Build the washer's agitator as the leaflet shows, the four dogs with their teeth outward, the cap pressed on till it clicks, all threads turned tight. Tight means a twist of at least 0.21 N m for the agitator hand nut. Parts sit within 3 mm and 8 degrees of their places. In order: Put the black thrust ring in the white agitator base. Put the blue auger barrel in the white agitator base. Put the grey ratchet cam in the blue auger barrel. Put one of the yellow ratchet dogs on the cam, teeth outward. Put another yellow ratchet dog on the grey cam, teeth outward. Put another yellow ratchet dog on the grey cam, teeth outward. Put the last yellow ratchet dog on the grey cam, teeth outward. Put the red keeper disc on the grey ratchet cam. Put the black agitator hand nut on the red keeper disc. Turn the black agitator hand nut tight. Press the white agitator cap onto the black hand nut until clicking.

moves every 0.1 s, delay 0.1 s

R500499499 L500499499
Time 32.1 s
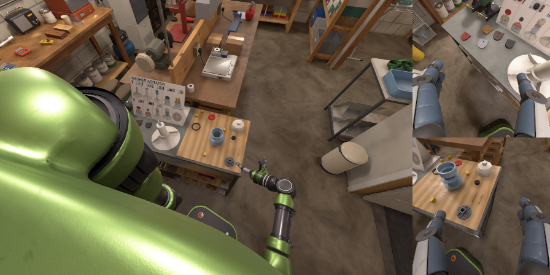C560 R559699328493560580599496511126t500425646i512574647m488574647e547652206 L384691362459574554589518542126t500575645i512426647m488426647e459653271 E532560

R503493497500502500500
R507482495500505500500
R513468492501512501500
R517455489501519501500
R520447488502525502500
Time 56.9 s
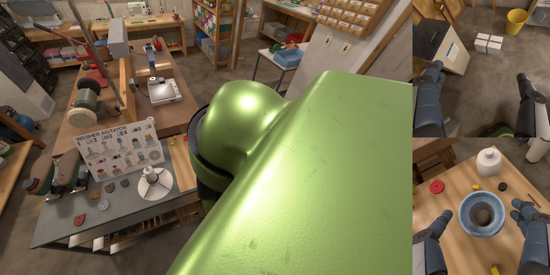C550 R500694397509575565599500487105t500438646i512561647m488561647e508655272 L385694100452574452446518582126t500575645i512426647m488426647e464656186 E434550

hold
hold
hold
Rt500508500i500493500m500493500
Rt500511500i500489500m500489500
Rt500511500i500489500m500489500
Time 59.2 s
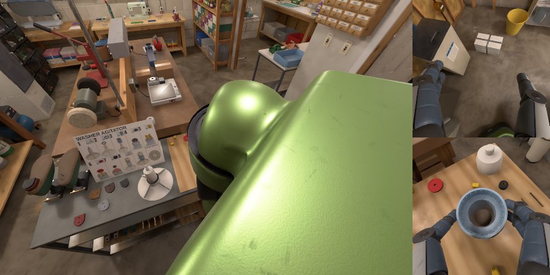C550 R500696397509575565599500487077t500453645i512547647m488548647e508655272 L385694100452574452446518582126t500575645i512426647m488426647e464656186 E434550

R496470497500497500500
R486453490500493500500
R475444482500489500500
R463441474500484500500
R454441469500479500500
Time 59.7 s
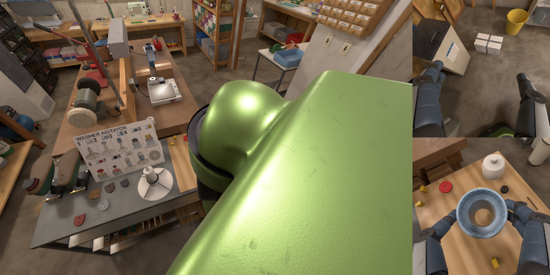C550 R496684395505575566600500493077t500453645i512547647m488548647e509655272 L385694100452574452446518582126t500575645i512426647m488426647e464656186 E434550

R449444465500475500500
R445446463500473501500
R444449462500471501500
R442451461500470501500
R441454461500469500500
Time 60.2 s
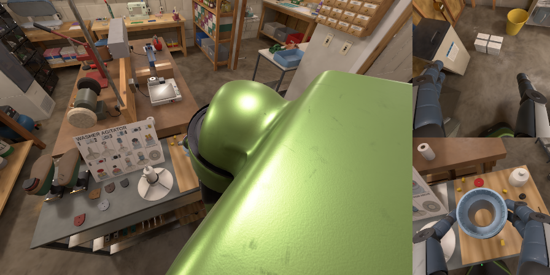C550 R475661381484575564597500525077t500453645i512547647m488548647e510655272 L385694100452574452446518582126t500575645i512426647m488426647e464656186 E434550

R439456460499469500500
R438458460499469500500
R437460459499470501500
R436464459500472501500
R436469459500475501500
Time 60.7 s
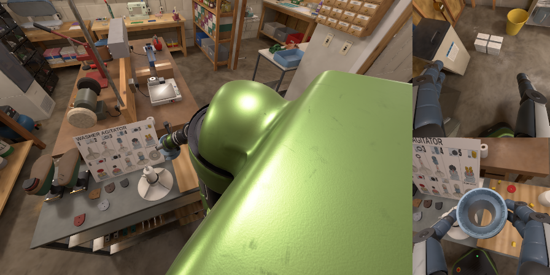C550 R449644365459575552578499562077t500453645i512547647m488548647e509656285 L385694100452574452446518582126t500575645i512426647m488426647e464656186 E434550

R440478461499480500500
R447488465499484500500
R460502473499489501500
R474512482500492501500
R487512490
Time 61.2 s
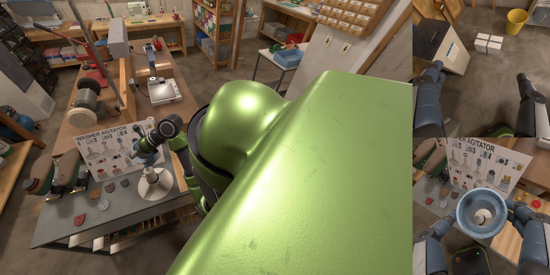C550 R426636351447575539559499581077t500453645i512547647m488548647e502655295 L385694100452574452446518582126t500575645i512426647m488426647e464656186 E434550

hold
R499502498
hold
hold
hold
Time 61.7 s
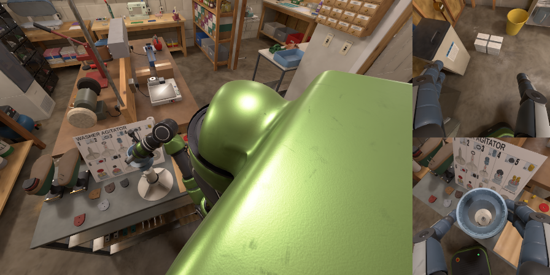C550 R422639348445575537556500583077t500453645i512547647m488548647e503655293 L385694100452574452446518582126t500575645i512426647m488426647e464656186 E434550

R501511500
R501523500499500499500
R501535500499500498500
R501537500
R501533499
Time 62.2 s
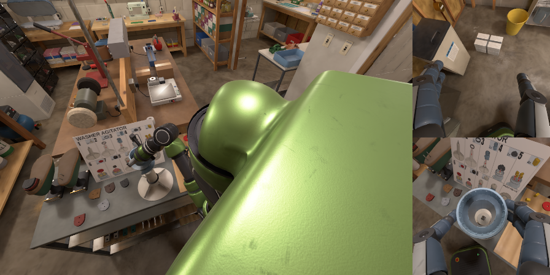C550 R422647348446576536556500583077t500453645i512547647m488548647e505656290 L385694100452574452446518582126t500575645i512426647m488426647e464656186 E434550

R501526499
R501520499
R501517500
R502521500
R502526500
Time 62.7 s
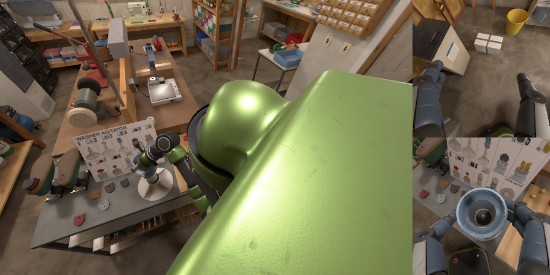C550 R422658348447576536555499583077t500453645i512547647m488548647e510656284 L385694100452574452446518582126t500575645i512426647m488426647e464656186 E434550

R501533500
R501538500
R501537499
R502534499
R502527499500500500500
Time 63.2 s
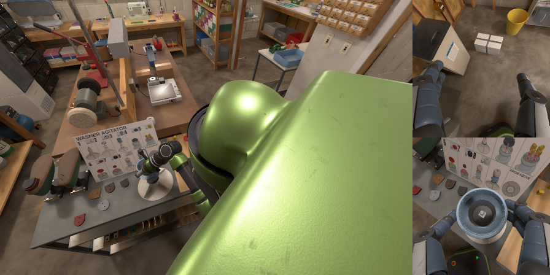C550 R422671348447576536556499583077t500453645i512547647m488548647e513656280 L385694100452574452446518582126t500575645i512426647m488426647e464656186 E434550

R501521500
R501513500
R501506500
hold
hold
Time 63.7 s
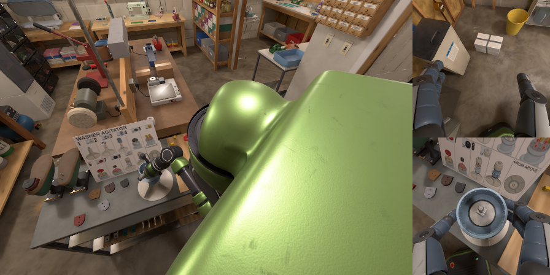C550 R422679348447576536556499583077t500453645i512547647m488548647e515655278 L385694100452574452446518582126t500575645i512426647m488426647e464656186 E434550

hold
Rt500508500i500494500m500493500
Rt500499500i500500501m500500501
Rt500499500i500502500m500502500
Rt500498500i500502500m500503500
Rt500497500i500503500m500503500
Rt500491500i500507500m500507500
Rt500491500i500507500
hold
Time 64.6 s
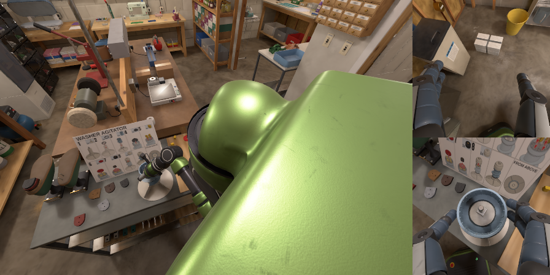C550 R422678348447576536555499583091t500446645i512554647m488554647e515655278 L385694100452574452446518582126t500575645i512426647m488426647e464656186 E434550

R501500500t500498500
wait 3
R501495500
R501485500
R501477500
R501475500
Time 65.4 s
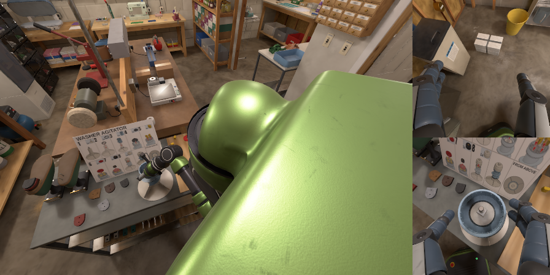C550 R422676348447576536555499583098t500442645i512557647m488557647e515656278 L385694100452574452446518582126t500575645i512426647m488426647e464656186 E434550

R501479500
hold
hold
hold
hold
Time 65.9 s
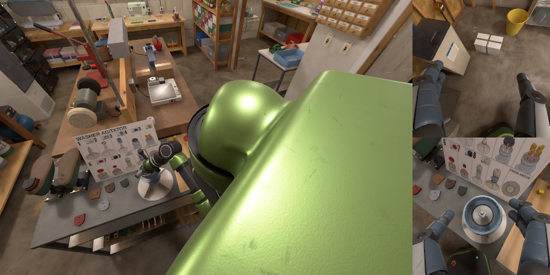C550 R422670348447576536555499583098t500442645i512557647m488557647e513656280 L385694100452574452446518582126t500575645i512426647m488426647e464656186 E434550

R501486504499502500500t500505500i500497499m500497499
R503474511498505499500t500513500i500490499m500489499
R512467523497512496500t500513501i500489500m500489500
R525471535495521493500t500513500i500488500m500487500
R540483545494531490500t500512500i500488500m500487500
R552494551493538489500t500512500i500488500m500488500
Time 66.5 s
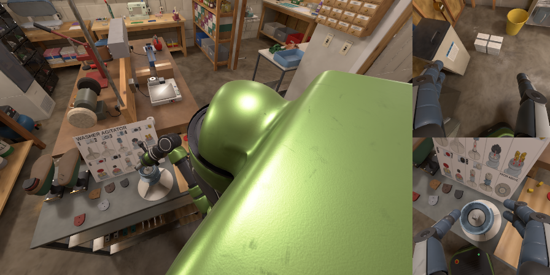C550 R425662354453579539564500577073t500455646i512546647m488545647e509656285 L385694100452574452446518582126t500575645i512426647m488426647e464656186 E434550

R562505551492542489500t500512500i500488500m500488500
R568512548492545490500t500512500i500488500m500488500
R572518543493545491500t500505500i500489500m500489500
R574521538494546491500t500505500i500495500m500495500
R576523532496545492500t500501500i500499500m500499500
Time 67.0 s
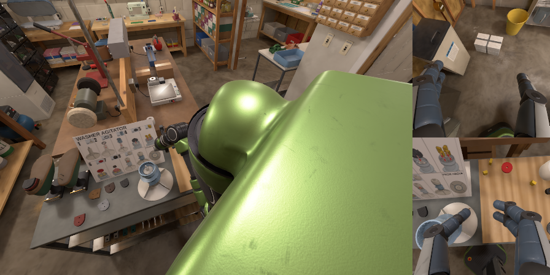C550 R453664376494589545597494524036t500473646i512526647m488526647e507656288 L385694100452574452446518582126t500575645i512426647m488426647e464656186 E434550

R578524527497545492500t500508498i500496499m500496499
R580526521498544492500t500501500i500498500m500498500
R581527516499544492500t500506498i500495499m500495499
R581528511500543491500t500498501i500500501m500500501
R582528506501542491500
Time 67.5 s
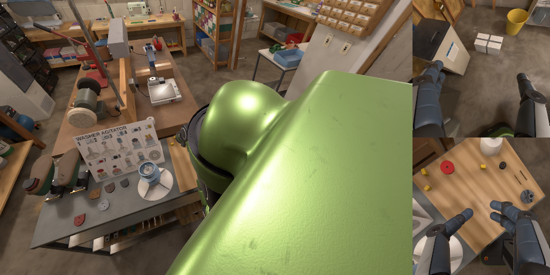C550 R481673385526590535594485470028t500477645i512523646m488523646e509656286 L385694100452574452446518582126t500575645i512426647m488426647e464656186 E434550

R582529500503541490500i500501500
R581530495504539490500m500501500
R580533489505537489500
R577535485505534489500
R569536482505529489500
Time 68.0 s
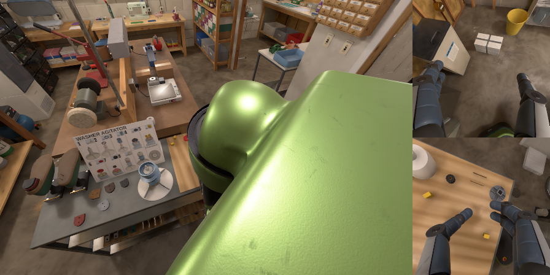C550 R515685385551585515560477424031t500476646i512523646m488523647e510656281 L385694100452574452446518582126t500575645i512426647m488426647e464656186 E434550

R558536481505524490500
R542534484504517492500
R528530487502510494500
R514522492501505496500
hold
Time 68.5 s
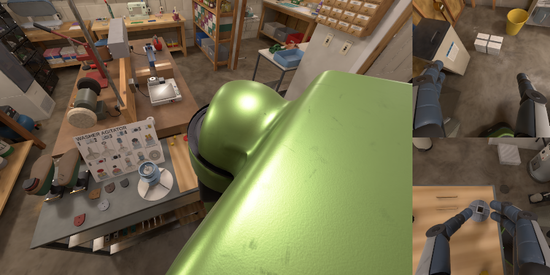C550 R537698378563578501530476408031t500476646i512523646m488524647e509655276 L385694100452574452446518582126t500575645i512426647m488426647e464656186 E434550

hold
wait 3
R501500500
hold
R502500500
hold
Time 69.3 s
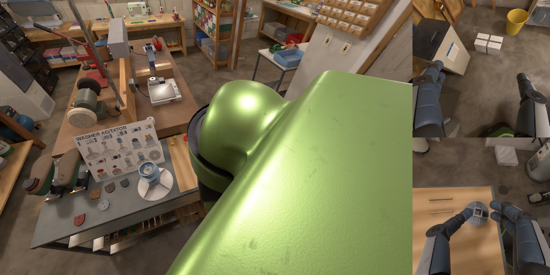C550 R538701377565576500528476407031t500476646i512523646m488524647e509655275 L385694100452574452446518582126t500575645i512426647m488426647e464656186 E434550

hold
hold
R504510501
R507519502
R508527502
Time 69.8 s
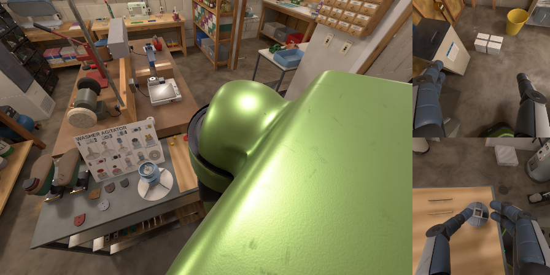C550 R539703377565576500528476407031t500476646i512523646m488524647e509655275 L385694100452574452446518582126t500575645i512426647m488426647e464656186 E434550

R507529502
R505526501
R503520501
R501512500
R500506500
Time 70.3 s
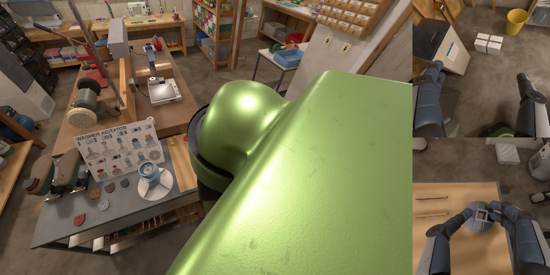C550 R541713378565576499528476407031t500476646i512523646m488524647e509656276 L385694100452574452446518582126t500575645i512426647m488426647e464656186 E434550

hold
hold
hold
Rt500505500i500497501m500495500
Ri500496501
Rt500506500i500495500m500495500
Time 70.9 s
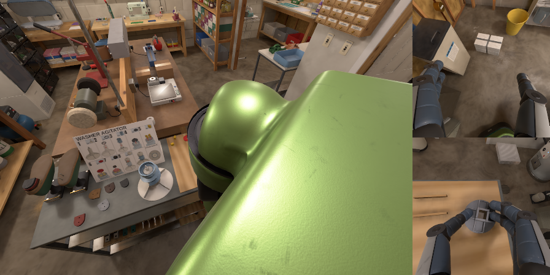C550 R541714378565576500528476407027t500478646i512522647m488522647e509656276 L385694100452574452446518582126t500575645i512426647m488426647e464656186 E434550

Rt500505500i500494500m500495500
Rt500502499i500497499m500498499
Rt500505498i500496499m500496499
Rt500508497i500495498m500493498
Rt500508497i500495498m500493498
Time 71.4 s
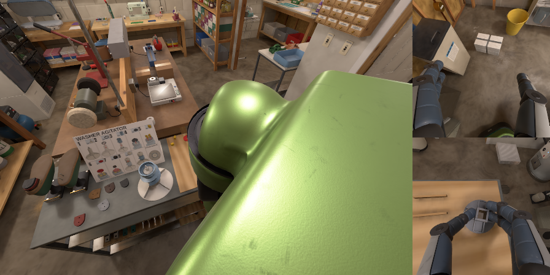C550 R541714378565576500528476407017t500483645i512516646m488518647e509656276 L385694100452574452446518582126t500575645i512426647m488426647e464656186 E434550

Ri500496499m500492498
Rm500491497
hold
hold
R500486500500498500500m500490497
R498470499500496500500
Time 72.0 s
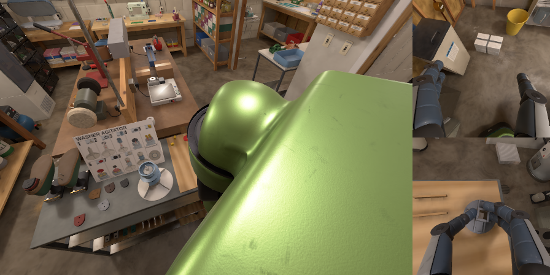C550 R541714378565576500528476407013t500485644i512511645m488518647e509656276 L385694100452574452446518582126t500575645i512426647m488426647e464656186 E434550

R488451496500491500500
R476439492500486500500
R461434488500480500500
R449436485500475500500
R440441482500471500500
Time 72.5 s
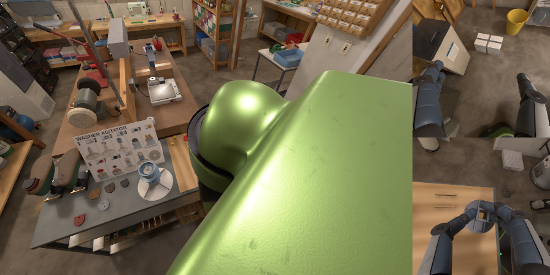C550 R534696376564576509540476412013t500485644i512511645m488518647e509655270 L385694100452574452446518582126t500575645i512426647m488426647e464656186 E434550

R434447481500467500500
R430452480499465500500
R427456480499462500500
R425460479499461501500
R424463479499459501500
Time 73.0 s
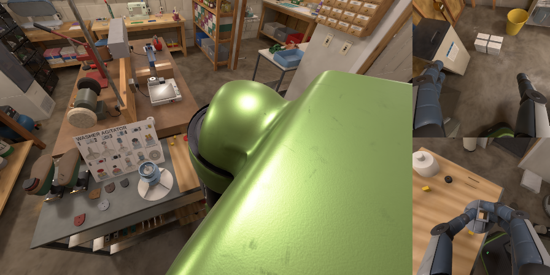C550 R508674370554576536575476438013t500485644i512511645m488518647e517652261 L385694100452574452446518582126t500575645i512426647m488426647e464656187 E434550

R423467478500459501500
R422469479500459501500
R421472479500459500500
R420474479499460500500
R419477479499461500500
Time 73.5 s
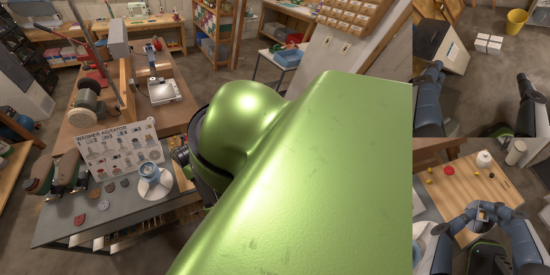C550 R476660362526576560596476488013t500485644i512511645m488518647e524653265 L385694100452574452446518582126t500575645i512426647m488426647e464656187 E434550

R418480479499464501500
R417484479499466501500
R418489479499470501500
R423496481499474501500
R431503483499480501500
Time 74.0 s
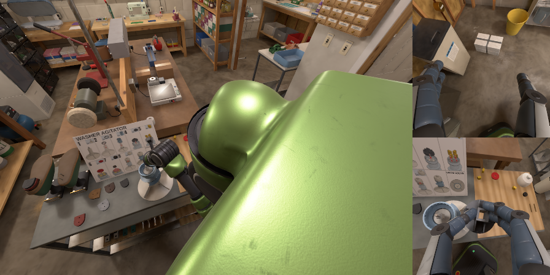C550 R439652353493576564589476539013t500485644i512511645m488518647e513656283 L385694100452574452446518582126t500575645i512426647m488426647e464656186 E434550

R448512487499485500500t500505499i500499500m500489496
R465518491500490500500
R482516495500494501500
hold
hold
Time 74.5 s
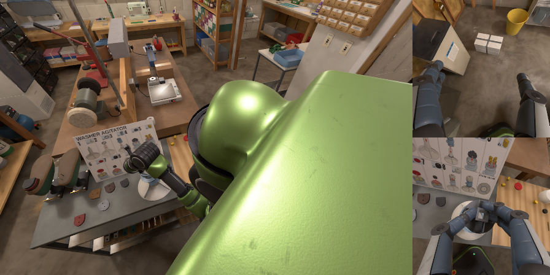C550 R421656349482576562581475553013t500484645i512510645m488518646e508656286 L385694100452574452446518582126t500575645i512426647m488426647e465656186 E434550

hold
hold
R501509500500499499500
R500517500501498498500
R501524500501498497500
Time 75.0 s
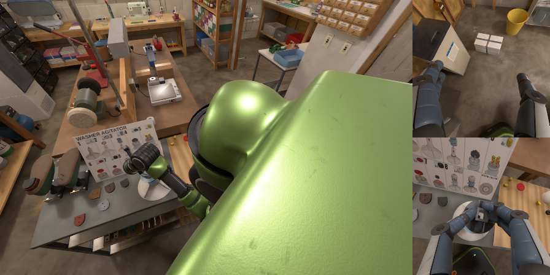C550 R421658349481576562580476554013t500484645i512510645m488518646e508656286 L385694100452574452446518582126t500575645i512426647m488426647e464656186 E434550

R501524500
R501520500
R501516500
R501512500
R501511500
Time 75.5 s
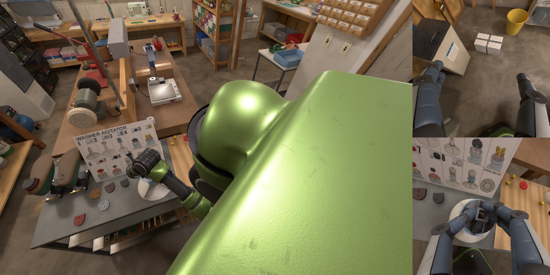C550 R420667349482576562579473555013t500484645i512510645m488518646e511656284 L385694100452574452446518582126t500575645i512426647m488426647e464656186 E434550

R501510500
R501511500
R501511500
R501512500
hold
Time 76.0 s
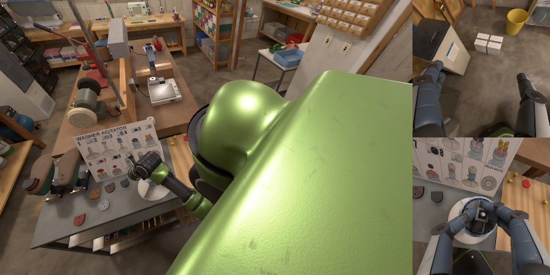C550 R420671349482576562579473555013t500484645i512510645m488518646e513656283 L385694100452574452446518582126t500575645i512426647m488426647e464656186 E434550

hold
hold
hold
R501500500t500505499m500492498
Rt500502499m500497499
Rt500499500i500501500m500501500
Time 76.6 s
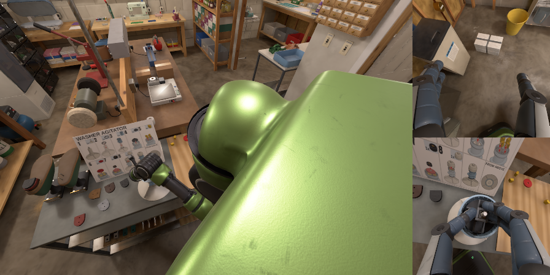C550 R420673349482576562579474556013t500484645i512510645m488518647e514656282 L385694100452574452446518582126t500575645i512426647m488426647e464656186 E434550

Rt500498500i500502500m500502500
Rt500497500i500504500m500503500
Rt500496500i500505500m500504500
Rt500496500i500508501
Rt500497500i500507502m500501500
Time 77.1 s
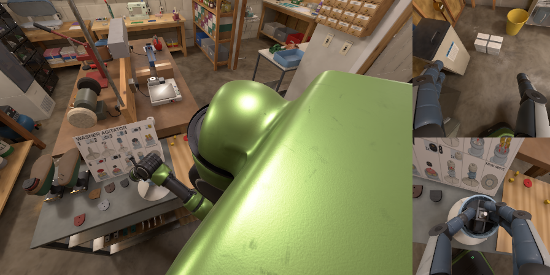C550 R420674349482576562579474556021t500480645i512514645m488522647e514656282 L385694100452574452446518582126t500575645i512426647m488426647e464656186 E434550

Rt500498500i500506501
Rm500499500
R502498500t500499500i500502500
R502488500
R503477500499501500500
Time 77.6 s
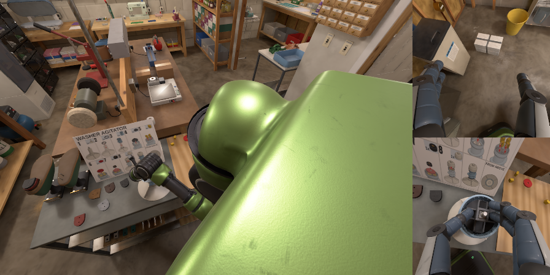C550 R420673349482576562579474556028t500477645i512521646m488522647e514656282 L385694100452574452446518582126t500575645i512426647m488426647e464656186 E434550

R508468501498503500500
R518468503496506499500
R534476506493510499500
R550488509491513498500
R564503511487517498500
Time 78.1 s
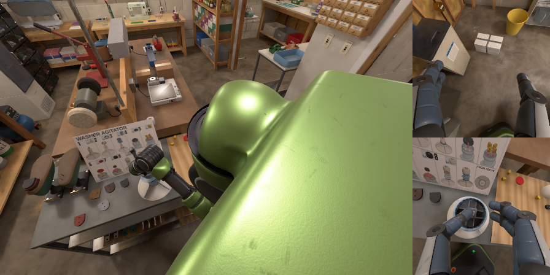C550 R427663350487579559583476551028t500477645i512521646m488522647e512656284 L385694100452574452446518582126t500575645i512426647m488426647e464656186 E434550

R571513512485521499500
R573522513482523499500
R573528513481525500500
R571533513480526501500
R570536513479526502500
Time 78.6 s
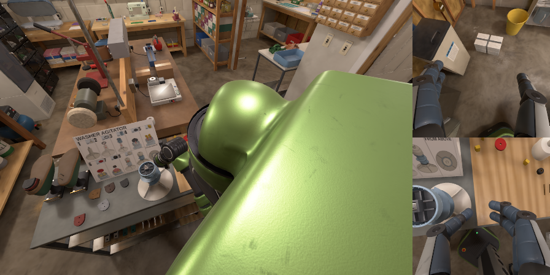C550 R455670354502591541594485529028t500477645i512522646m488522647e516655276 L385694100452574452446518582126t500575645i512426647m488426647e464656186 E434550

R569539513480525503500
R569541512481524504500
R567544512483522505500
R564545511484520506500
R557543510487516505500
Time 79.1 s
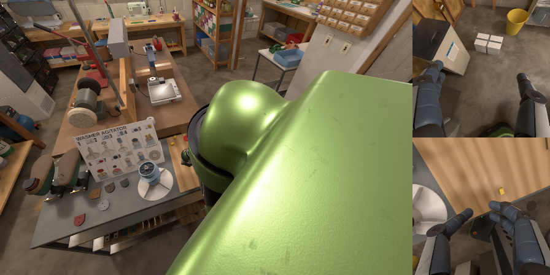C550 R483686358505599513600495499028t500477645i512522646m488522647e512655270 L385694100452574452446518582126t500575645i512426647m488426647e464656186 E434550

R548541509490512504500
R535536506494508502500
R524530504496505501500
R513519502498503501500
hold
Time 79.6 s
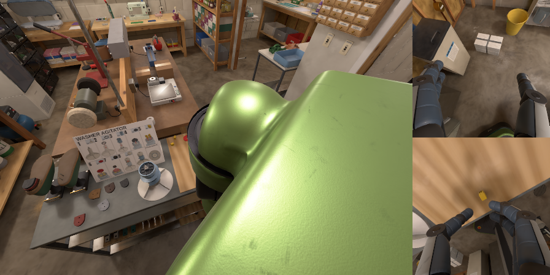C550 R499702361501600500599499485028t500477645i512522646m488522647e508655273 L385694100452574452446518582126t500575645i512426647m488426647e464656186 E434550

hold
R501501500
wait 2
Rt500504500i500496500m500515500
Rm500521502
Rm500521502
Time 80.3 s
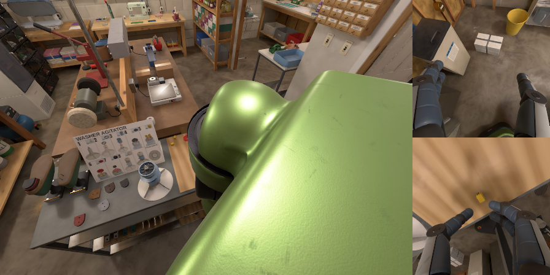C550 R500703361500600500599500484028t500478645i512521646m488525647e507655273 L385694100452574452446518582126t500575645i512426647m488426647e464656186 E434550

Rm500520500
Rm500517499
Rm500514499
Rm500510500
Rm500507500
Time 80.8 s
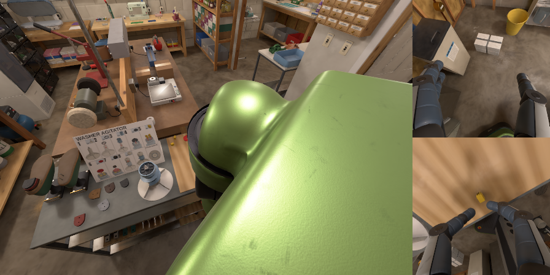C550 R500703361500600500599500484039t500481645i512518646m488555648e508655273 L385694100452574452446518582126t500575645i512426647m488426647e464656186 E434550

Rm500507500
Rm500507499
Rm500507499
Rm500507499
Rm500506499
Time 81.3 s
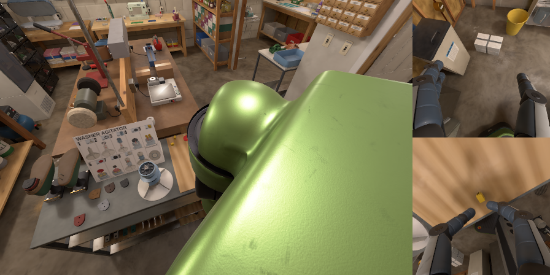C550 R500703361500600500599500484044t500481645i512518646m488567648e508655273 L385694100452574452446518582126t500575645i512426647m488426647e464656186 E434550

Rm500505499
R501505500m500501500
R501514500500499500500m500501500
R500523500
R500527500
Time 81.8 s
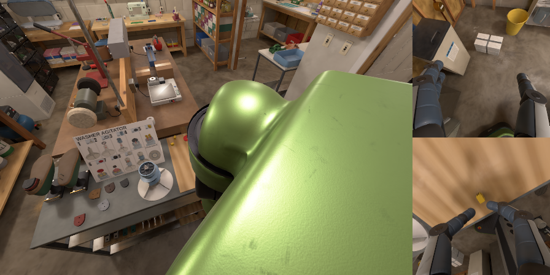C550 R500705361500600500599500484048t500481645i512518646m488573647e508655273 L385694100452574452446518582126t500575645i512426647m488426647e464656186 E434550

R500527501
R501522500
R501516500
hold
hold
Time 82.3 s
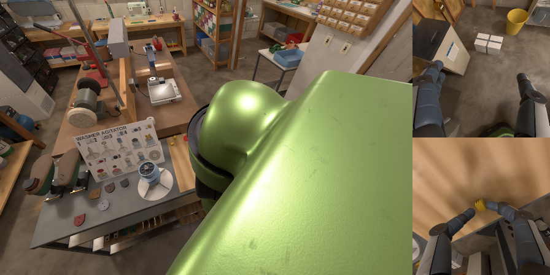C550 R500714361500600500599500485048t500481645i512518646m488574647e508655273 L385694100452574452446518582126t500575645i512426647m488426647e464656186 E434550

hold
R500500500
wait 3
Rt500502501i500498501
hold
Rt500502501
Rt500504500i500498500
Rt500504499i500497500
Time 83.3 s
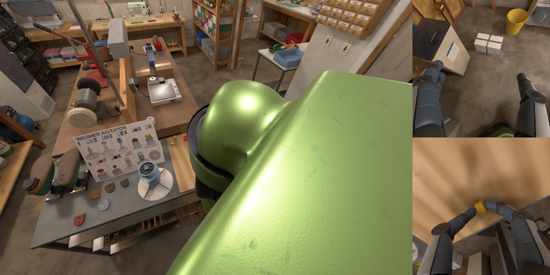C550 R500715361500600500599500485045t500483646i512516647m488574647e508655273 L385694100452574452446518582126t500575645i512426647m488426647e464656186 E434550

Rt500504499
Ri500497500
hold
Rt500502500i500496499
Rt500503500i500496499
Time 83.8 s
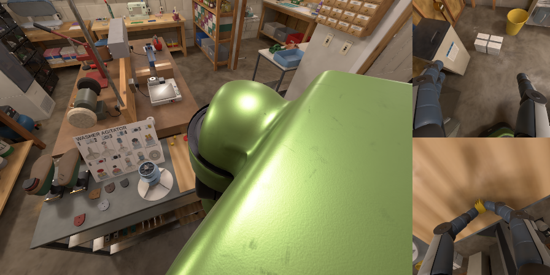C550 R500715361500600500599500485040t500487646i512513647m488574647e508655273 L385694100452574452446518582126t500575645i512426647m488426647e464656186 E434550

Rt500504499i500495498
hold
Rt500504498
Rt500503498
R501494501501499499500
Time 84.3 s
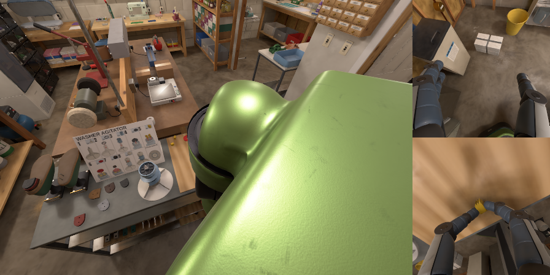C550 R500715361500600500599500485038t500488646i512513647m488574647e508655273 L385694100452574452446518582126t500575645i512426647m488426647e464656186 E434550

R501482503502498499500
R500472510506491497500
R499466522512481493500
R496465534519471488500
R492465542523463485500
